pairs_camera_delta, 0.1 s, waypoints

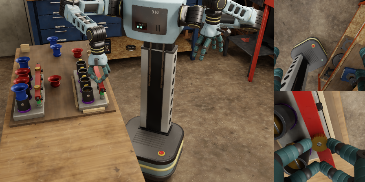R -175 -53 1413, -1 88 48, 100 3 -4, 17, tips 19 -17 130, 19 17 131, -19 5 126, -19 -5 126. L 309 -171 1323, -1 84 54, -77 34 -54, 112, tips 19 66 131, 19 -66 131, -19 -66 131, -19 66 131. Base. Camera 1702, 1 -84 -54

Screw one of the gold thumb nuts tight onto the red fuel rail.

R: position x=-10 y=-3 z=+3 rotation rx=-0.1 ry=+30.7 rz=+19.8 grip=-13 thumb thumb_x=+0 thumb_y=-1 thumb_z=+0 index index_x=+0 index_y=+1 index_z=+0 middle middle_x=+0 middle_y=+1 middle_z=+0 ring ring_x=+0 ring_y=-1 ring_z=+0 | L: position x=-1 y=+0 z=+0 rotation rx=+0.0 ry=+0.8 rz=+0.2 | base forward=+0 left=+0 turn_left=+0.0
